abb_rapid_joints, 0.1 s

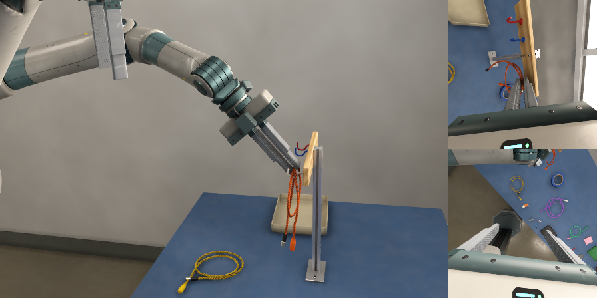R joints 153 47 -108 118 -40 98 -112, 374 -239 566, 0 0 -100, 0 -100 0, 128. L joints 104 -14 -106 65 -100 48 -40, 719 -316 317, 50 -41 -76, 59 -48 65, 9. Torso joints 787. Camera 205 -1125 714, 38 86 -35, 91 -42 -5
T_ROB_R: MoveAbsJ [152.6,47.3,-107.8,118.3,-40.2,97.8,-112.2], vmax, fine, tool0;
T_ROB_R: g_MoveTo 128.0;
T_ROB_L: MoveAbsJ [103.8,-13.9,-106.0,65.3,-100.4,48.1,-39.6], vmax, fine, tool0;
T_ROB_L: g_MoveTo 9.5;
Set_torso [787.4];

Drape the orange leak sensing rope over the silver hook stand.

T_ROB_L: MoveAbsJ [103.6,-13.9,-106.2,65.3,-100.8,47.9,-39.3], vmax, fine, tool0;
T_ROB_L: g_MoveTo 0.2;
